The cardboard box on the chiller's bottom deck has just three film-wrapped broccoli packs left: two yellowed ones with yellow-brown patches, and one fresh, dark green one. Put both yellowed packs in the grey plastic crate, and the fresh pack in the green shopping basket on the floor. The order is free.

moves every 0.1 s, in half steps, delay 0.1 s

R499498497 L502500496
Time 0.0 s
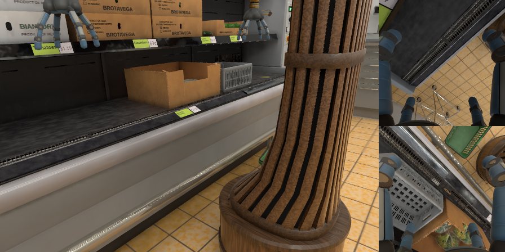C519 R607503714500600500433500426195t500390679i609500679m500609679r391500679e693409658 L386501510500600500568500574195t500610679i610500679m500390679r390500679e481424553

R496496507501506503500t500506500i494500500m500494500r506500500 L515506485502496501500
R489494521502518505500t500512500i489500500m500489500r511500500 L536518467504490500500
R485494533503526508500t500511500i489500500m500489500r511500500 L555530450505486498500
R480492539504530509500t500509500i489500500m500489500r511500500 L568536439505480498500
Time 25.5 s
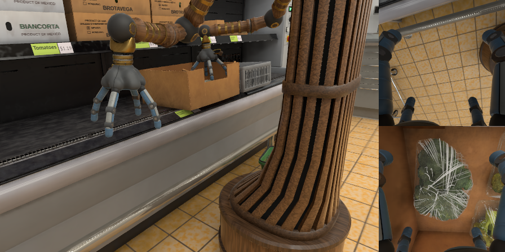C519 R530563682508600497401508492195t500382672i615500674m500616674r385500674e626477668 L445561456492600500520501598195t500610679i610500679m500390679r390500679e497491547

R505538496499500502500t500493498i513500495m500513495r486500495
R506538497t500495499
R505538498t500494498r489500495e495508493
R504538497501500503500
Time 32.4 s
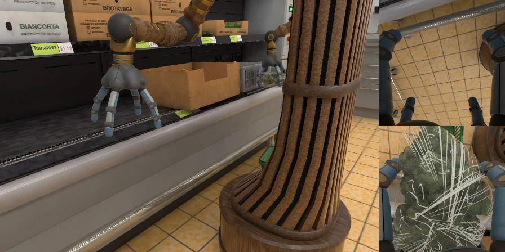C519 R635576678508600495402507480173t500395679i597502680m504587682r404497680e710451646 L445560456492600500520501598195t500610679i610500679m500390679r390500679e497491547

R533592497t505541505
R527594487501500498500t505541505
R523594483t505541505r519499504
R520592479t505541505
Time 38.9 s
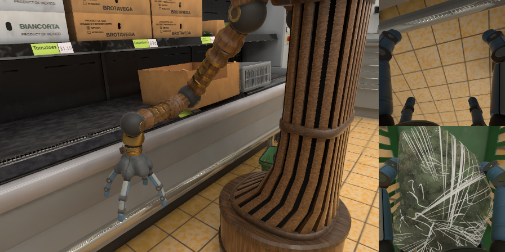C519 R658739662509600496402508480172t500395680i597502680m505586682r403497680e674574626 L445636456492600500520501598195t500610679i610500679m500390679r390500679e497564547

R500528500t505542505e510534503 L501534498e497538501
R502522501t505542505r519499504e519528503 L501526498e497536501
R500514500t505542505e512520502 L500518500e499526502
R498506499t505542505e500514500 L500512500e500514500
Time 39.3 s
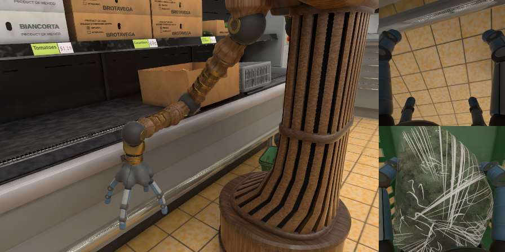C519 R659746662509600496402508480172t500395680i597502680m505586682r403497680e676582626 L445643455492600500520501598195t500610679i610500679m500390679r390500679e497573547

R500500500t505542505e496506500 Le500504500
Rt505542505e496502503
Rt505542505
Rt505542505
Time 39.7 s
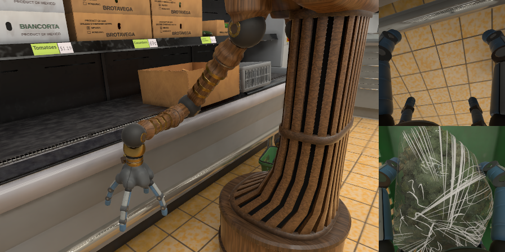C519 R659747662509600496402508480172t500395680i597502680m505586682r403497680e676584626 L445644456492600500520501598195t500610679i610500679m500390679r390500679e497574548

R500496500t505542505
R500498500t505542505
R501506498t505542505
R502518496t503530505i451489500m499484502r513500503
R502514496498498499500t501508502i487496502m500495501r504500501
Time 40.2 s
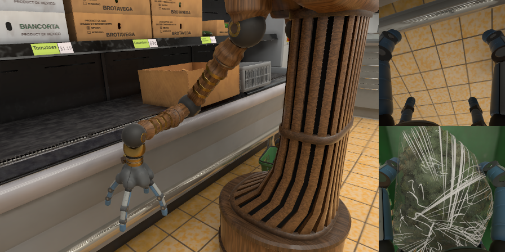C519 R659750661509600496402508480172t500395679i597502680m505586682r402497680e673586626 L445644456492600500520501598195t500610679i610500679m500390679r390500679e497574548

Rt500499500i501500500m500501500r500500501
R500496500500500500500t500498500r500500501
R500498500i501499501m500501501r500500501
R500500500t500499501i501498501m500502501r499500501
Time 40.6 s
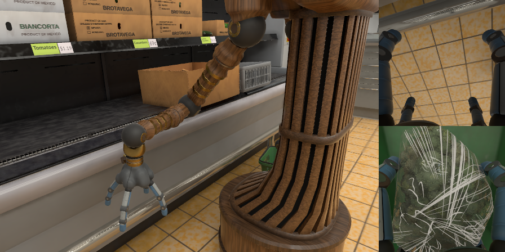C519 R659751661509599495402508479176t500392679i600504679m505588682r400497680e671586626 L445644456492600500520501598195t500610679i610500679m500390679r390500679e497574548

Rt500496500i506498501m499511500r494501500
Rt500491497i513497497m496523496r488502497
R500500500t500491494i515498494m496524493r486502495
Rt500495496i510499495 L501500498
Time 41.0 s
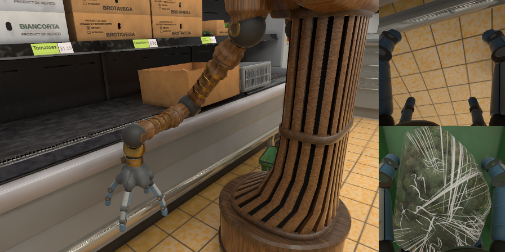C519 R659751661509599495402508479195t500385678i610501679m503604681r392498679e671586626 L445645456492600500520501598195t500610679i610500679m500390679r390500679e497574548

Rt500499498m498508496r494501497
Rt500501500
hold
R501494498m500501499r499501500 L501494498
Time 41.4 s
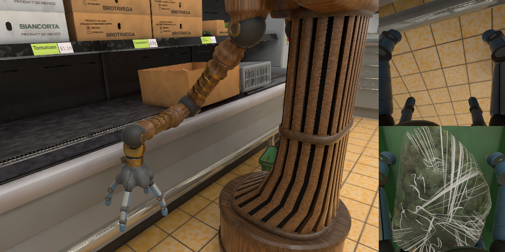C519 R659751661509599495402508479195t500383675i617500675m500616676r384499675e671586626 L445645455492600500520501598195t500610679i610500679m500390679r390500679e497574547

R501484498e502486501 L501486498e498486499
R500474500e496474500 L498476499e498472499
R499464502e494466499 L498468499e500464500
R498458499e502460501 L501460498e500462500
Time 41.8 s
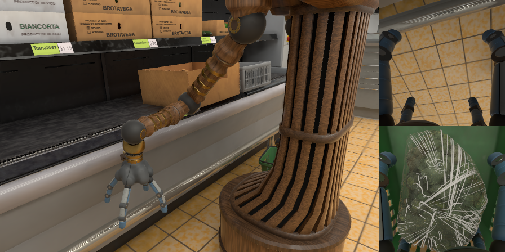C519 R659747661509599495402508479195t500383675i617500675m500616675r383500675e671583626 L445640455492600500520501598195t500610679i610500679m500390679r390500679e497571547

R498450499e512454502 L501452498e499460502
R500452500e511456501 L500452500e499460502
R502456501e502460501 L500458500e500460500
R501456498e502458501 L501460498e500460500
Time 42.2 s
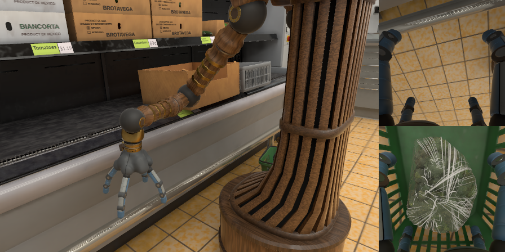C519 R659737661509599495402508479195t500383675i617500675m500617675r383500675e674574626 L445630456492600500520501598195t500610679i610500679m500390679r390500679e497563548

R500456500e502458501 L501460498e498460499
R500460500e497462501 L501462498e500460500
R500460500e498462499 L498460499e500460500
R500460500e498462499 L498462499e500460500
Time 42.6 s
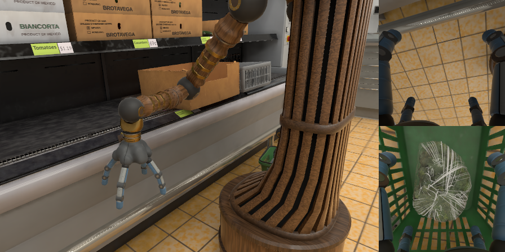C519 R659727661509599495402508479195t500383675i617500675m500617675r383500675e674562626 L445620455492600500520501598195t500610679i610500679m500390679r390500679e497551548

R500462500e496462500 L501464498e500462500
R501462498e496464500 L501464498e500462500
R501458498e500460500 L501460498e500460500
R500456500e502458501 L501458498e500460500
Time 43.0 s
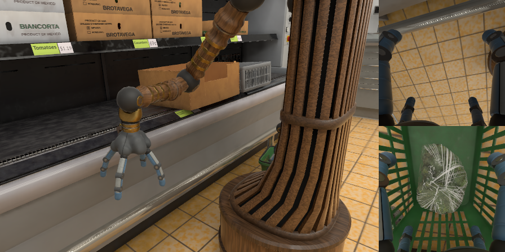C519 R659718661509599495402508479195t500383675i617500675m500617675r383500675e674554626 L445611455492600500520501598195t500610679i610500679m500390679r390500679e497543548

R500460500e497462501 L501462498e500460500
R500464500e493464501 L500464500e500462500
R500462500e497462501 L500462500e500462500
R500458500e502460501 L501462498e500462500
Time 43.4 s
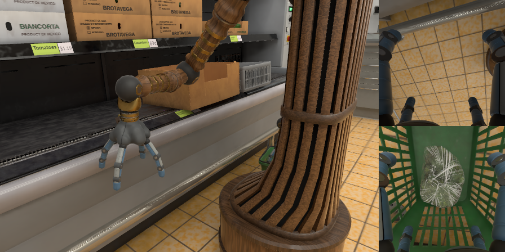C519 R659711661509599495402508479195t500383675i617500675m500617675r383500675e674547626 L445604456492600500520501598195t500610679i610500679m500390679r390500679e497536548

R501458498e500462500 L501462498e500462500
R501460498e498462499 L499462497e500460500
R500460500e496462500 L499462497e500460500
R500460500e496462500 L501462498e500460500
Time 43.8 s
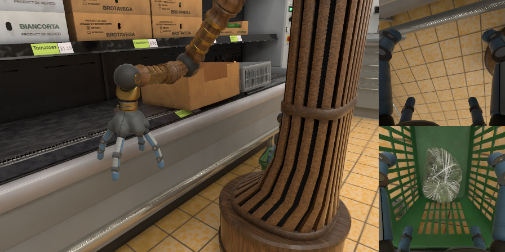C519 R659702661509599495402508479195t500383675i617500675m500617675r383500675e674538626 L445595455492600500520501598195t500610679i610500679m500390679r390500679e497527548

R500460500e496462500 L501462498e500460500
R500462500e493464501 L501464498e502462501
R500468500e484468501 L501470498e503462499
R499478497e482476500 L500480500e503470499
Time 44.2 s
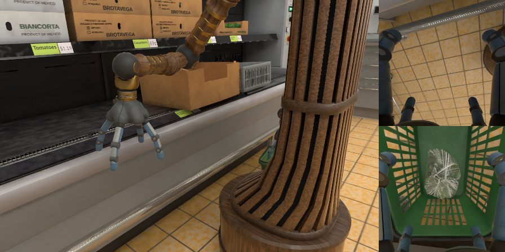C519 R659693662509599495402508480195t500383675i617500675m500617675r383500675e673530626 L445587455492600500520501598195t500610679i610500679m500390679r390500679e497519548

R499488497e491488500 L500488500e500484500
L501496498e500498500
hold
hold
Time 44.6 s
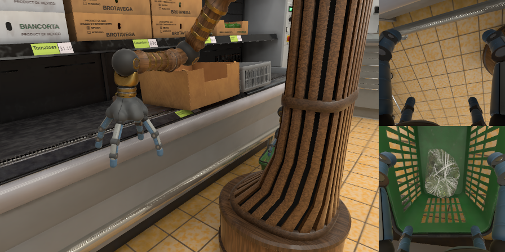C519 R659692661509599495402508479195t500383675i617500675m500617675r383500675e671527626 L445585456492600500520501598195t500610679i610500679m500390679r390500679e497515548

hold
hold
R489470508t500495496i505500496m500506496r495500496
R479440518t500492494i508500494m500508494r492500494
R475416525t500493495r493500495
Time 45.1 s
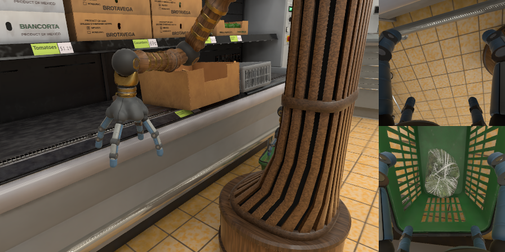C519 R657687663509599495402508479195t500380673i619500673m500619673r381500673e678523628 L445585456492600500520501598195t500610679i610500679m500390679r390500679e497515548

R471404525m500504497
R471398525t500499500
R471396525
R474396525
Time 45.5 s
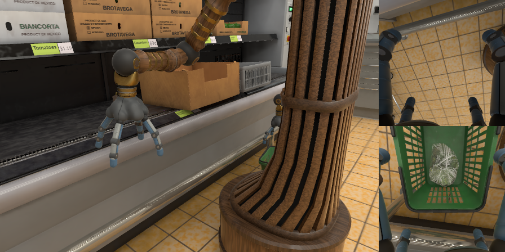C519 R652669668510599496402508479195t500375669i625500669m500624669r376500670e689513631 L445585456492600500520501598195t500610679i610500679m500390679r390500679e497515548

R476396524
R478394520
R478394520
R478394520
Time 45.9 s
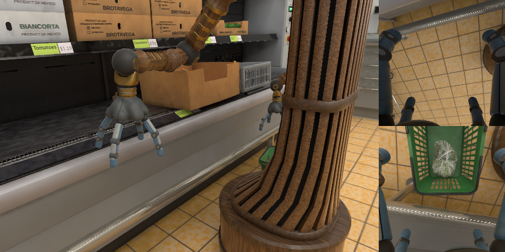C519 R646646673509599496402508480195t500375669i625500669m500624669r376500670e699501636 L445585456492600500520501598195t500610679i610500679m500390679r390500679e497515548

R477394517
R479394514499496502500
R485396508500490504500
R488400496502480510500
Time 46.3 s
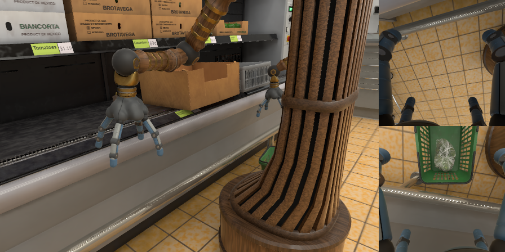C519 R641621677508600497403507477195t500375669i625500669m500624669r376500670e708484641 L445585456492600500520501598195t500610679i610500679m500390679r390500679e497515548

R494406486502470514500
R495410484502466517500
R493410483502468517500e536408505
R491410482502468514500e526400516
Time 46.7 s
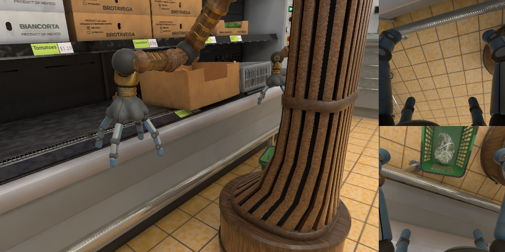C519 R639600675499600500410499457195t500375669i625500669m500624669r376500670e718467640 L445585456492600500520501598195t500610679i610500679m500390679r390500679e497515547

R489412483502466514500e518400516
R486414484501466516500e514404512
R486412484501466516500e511402508
R483414484500466513500e503408511
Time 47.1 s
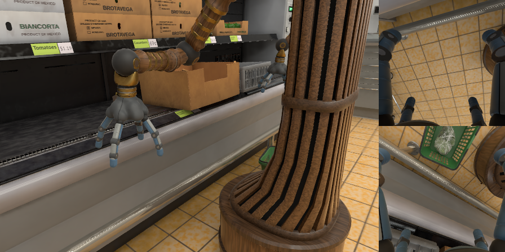C519 R636584672489599500422492438195t500375669i625500669m500624669r376500670e721450642 L445585456492600500520501598195t500610679i610500679m500390679r390500679e497515547

R481416485500464513500
R475418487498464512500
R471420487498466512500
R464420486498466512500
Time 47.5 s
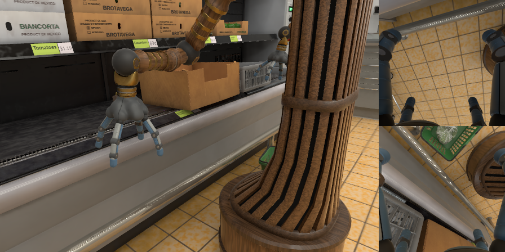C519 R632565669481598496443486419195t500375669i625500669m500624669r376500670e722431644 L445585456492600500520501598195t500610679i610500679m500390679r390500679e497514547

R462424487499464511500e468416526
R454426489498464508500e452412540
R444428491496464507500e453430538 L499500497
R436432493499464506500
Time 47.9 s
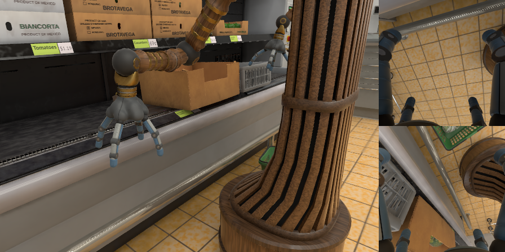C519 R623548666476596490468482407195t500375669i625500669m500624669r376500670e715412649 L445585456492600500520501598195t500610679i610500679m500390679r390500679e497515547

R428438492500464504500
R420444490501464503500e457500543
R410448491502464501500e445504553
R402456489504466500500e421496565
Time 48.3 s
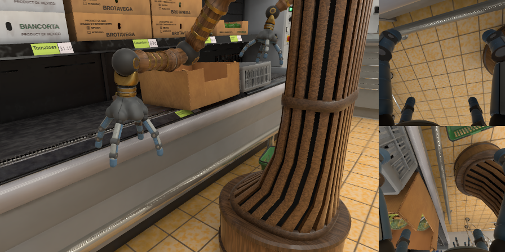C519 R607535665477596483496482402195t500375669i625500669m500624669r376500670e705406657 L445585455492600500520501598195t500610679i610500679m500390679r390500679e497515547

R398464487507468499500e406488568
R396470484510470498500e398490566
R395474481513472498500e389490561
R395480477514472498500e383490556
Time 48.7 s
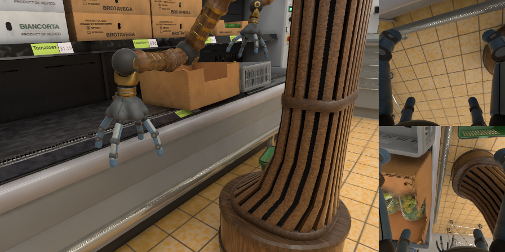C519 R584526662482597483520487403195t500375669i625500669m500624669r376500670e686403672 L445585456492600500520501598195t500610679i610500679m500390679r390500679e497515547

R395484472516474499500e377492549
R396488470519474499500e370496542
R396492470519474499500e367498534
R397498469518476500500e365502524
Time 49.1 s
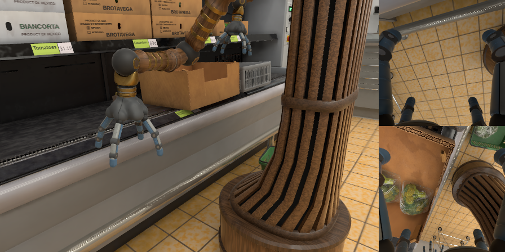C519 R561523658487599492540497409195t500375669i625500669m500624669r376500670e658401683 L445585456492600500520501598195t500610679i610500679m500390679r390500679e497515547

R398502467517476502500e367506516
R400504463517474502500e369512508
R401508461517474502500e370516502
R402512458517474502500e374520495
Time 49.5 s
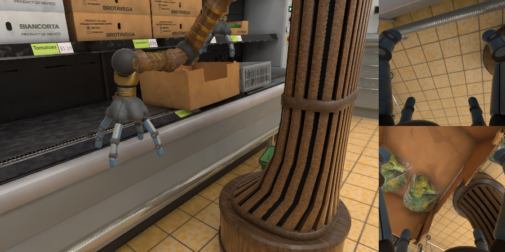C519 R538524651488599502558509419195t500375669i625500669m500624669r376500670e628402687 L445585455492600500520501598195t500610679i610500679m500390679r390500679e497515547

R405514457516474504500e380522487
R406518455514474503500e384522480
R406518455513474505500e388524473
R411518458515476506500
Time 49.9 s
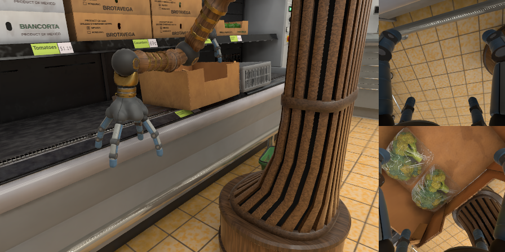C519 R516528642486598511573518434195t500375669i625500669m500624669r376500670e601406684 L445585455492600500520501598195t500610679i610500679m500390679r390500679e497515547

R421516461513478505500
R442512469509484505500
R463508481505490503500
R484504492504494502500
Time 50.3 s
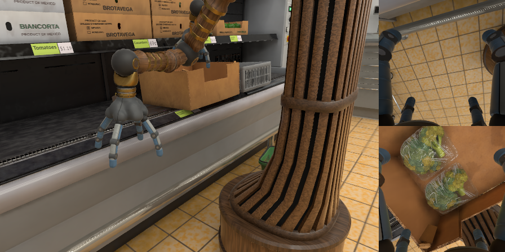C519 R497531634481597517582525448195t500375669i625500669m500624669r375500670e582411678 L444585455492600500520501598195t500610679i610500679m500390679r390500679e497515547

hold
hold
hold
R503498499
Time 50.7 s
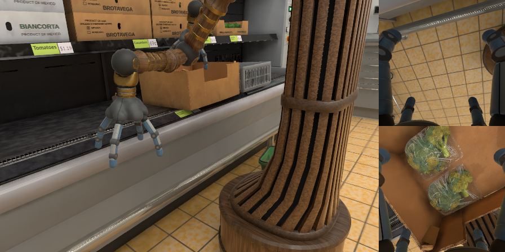C519 R495532633480596518583526451195t500375669i625500669m500624669r375500670e579412677 L445585455492600500520501598195t500610679i610500679m500390679r390500679e497515547

hold
R504498500
hold
hold
hold
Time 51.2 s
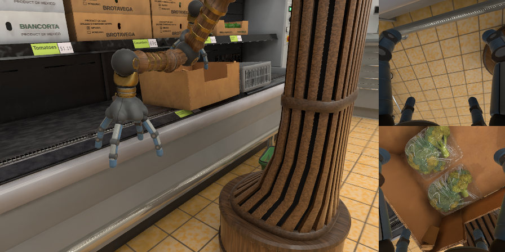C519 R495532633480596518583526451195t500375669i625500669m500624669r375500670e580412677 L444585455492600500520501598195t500610679i610500679m500390679r390500679e497515547

R500528500500498500500e489520499
R495560502500496500500e480542499
R491576504500496500500e475558496
R493576505500496500500e478558495
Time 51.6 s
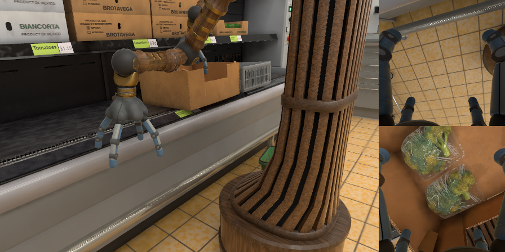C519 R494541634481596518584526452195t500375669i625500669m500624669r375500670e577416677 L444585455492600500520501598195t500610679i610500679m500390679r390500679e497515547

R499566502500496500500
R503552499
R504546497
R504546497
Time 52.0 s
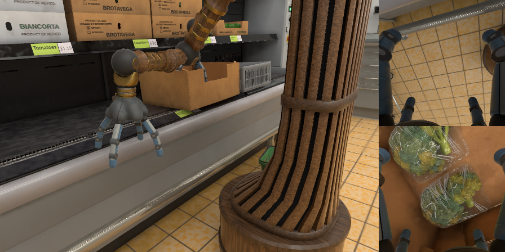C519 R493555634481597517585525454195t500375669i625500669m500624669r375500670e574427676 L444585455492600500520501598195t500610679i610500679m500390679r390500679e497515547

R506546497
R507544499
R509540505502498501500
R516534513502496501500
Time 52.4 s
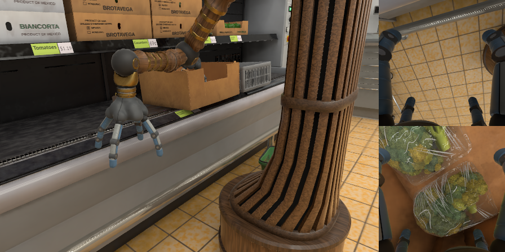C519 R494565634481597517585525454195t500375669i625500669m500624669r375500670e573435676 L444585455492600500520501598195t500610679i610500679m500390679r390500679e497515547

R528518528499494502500e525504513
R537504546499492502500e540484523 Le499500502
R543500556499490502500
R543500556500490500500
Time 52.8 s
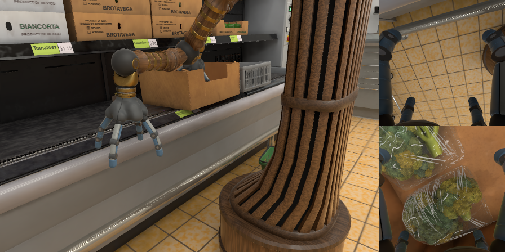C519 R501569642479596515588526459195t500375669i625500669m500625669r370498666e581435680 L445586455492600501520501598195t500610679i610500679m500390679r390500679e497515547

R541498560503488499500r507502504e562502528
R540500557500488500500r508502504e571514528 Le502498501
R539500559500490500500e557500521
R536500560502490501500r510503505e556500518
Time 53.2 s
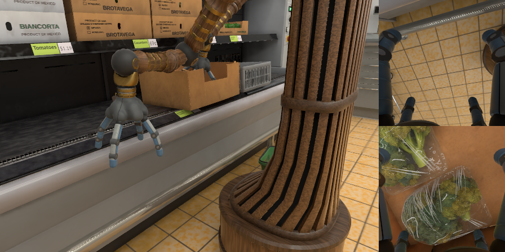C519 R508569653477596513590526466195t500375669i625500669m500625669r372499667e592436685 L444585455492600500520501598195t500610679i610500679m500390679r390500679e497516547

R536502557500490500500e567514519
R536500561503490499500r509502505e558506514
R533500562503490499500m500499501r509502505e546498511 Le499498502
R529500560502490501500r510502505e553512510
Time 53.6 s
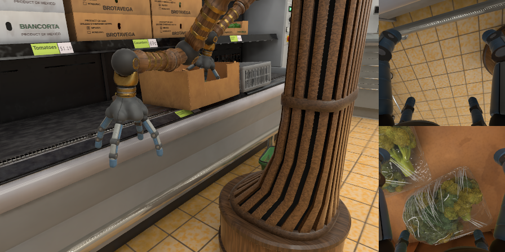C519 R516569668476597511593526474195t500375669i625500669m500626668r374500668e608435689 L445585455492600501520501598195t500610679i610500679m500390679r390500679e497514547

R525502551502490501500e544514507
R519500541r510502505e523504503
R509500521503498499500
Rm499497502r510502505
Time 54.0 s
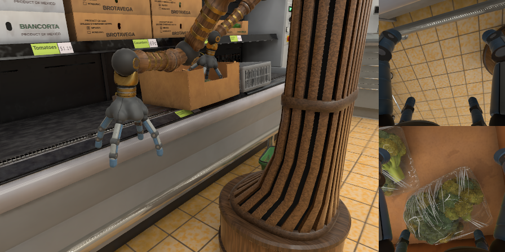C519 R520569676476597509594526478195t500375669i625500669m501626669r374500669e616436690 L445585455492600500520501598195t500610679i610500679m500390679r390500679e497515547

hold
hold
R506504489501510498500r510502505
R509510475497520496500m499497502
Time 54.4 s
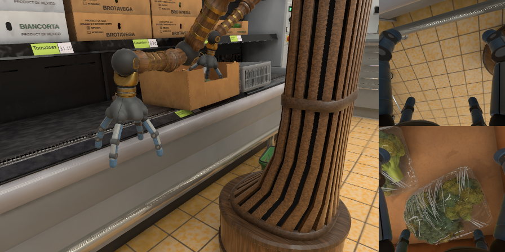C519 R520569676476597509594525477195t500375669i625500669m500626669r375500669e616436690 L445585455492600500520501598195t500610679i610500679m500390679r390500679e497515547

R509514466496526495500
R507516465494528495500m500500499
R506524471496520495500m500501499r501500501
R505532482498510499500r494499497
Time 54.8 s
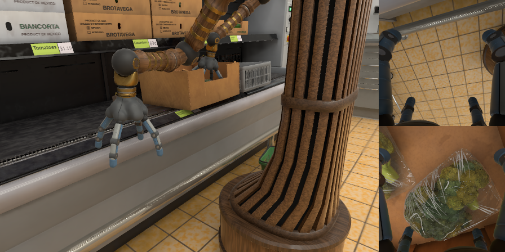C519 R522574668482598508588520457195t500375670i625500669m499623670r383502673e615443690 L445585455492600500520501598195t500610679i610500679m500390679r390500679e497515547

R502532492500504500500r492498496
R502526496
R501514498500500500500
R501504498
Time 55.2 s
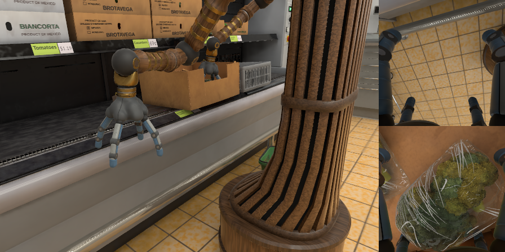C519 R522580667482598508587520456195t500375670i625500669m499624670r376500670e614447689 L445585455492600500520501598195t500610679i610500679m500390679r390500679e497515547

hold
Rt500504503i498500502m501497502r502500502
Rt500507504i496500503m501495503r504500503
Rt500506504i495500503m500495503r505500503
Rt500504503i495500504m500496503r506500504
